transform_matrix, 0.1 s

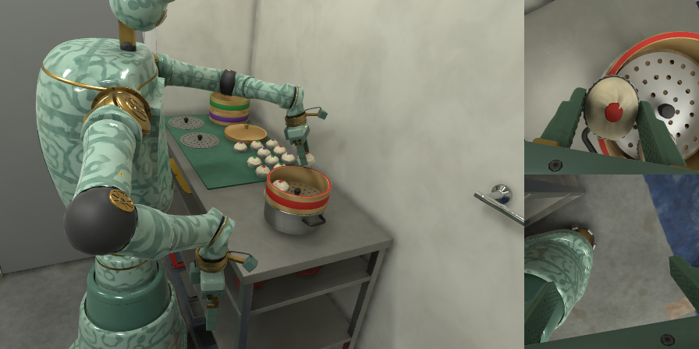R 239 -380 892, -1 -1 -100, 1 -100 1, 110. L 577 71 1044, 33 -17 -93, -43 -90 1, 51. Base. Camera 176 -1009 1579, 21 86 -47, 98 -18 10
right matrix: 1.000 0.008 -0.009 0.239 0.008 -1.000 -0.005 -0.380 -0.009 0.005 -1.000 0.892; gripper: 0.110
left matrix: 0.839 -0.434 0.328 0.577 -0.401 -0.901 -0.166 0.071 0.367 0.008 -0.930 1.044; gripper: 0.051
base: 0.000 0.000 0.000

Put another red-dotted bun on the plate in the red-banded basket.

right matrix: 1.000 0.008 -0.008 0.239 0.008 -1.000 -0.004 -0.380 -0.008 0.004 -1.000 0.892
left matrix: 0.838 -0.435 0.330 0.581 -0.401 -0.901 -0.168 0.019 0.371 0.008 -0.929 1.040; gripper: 0.050
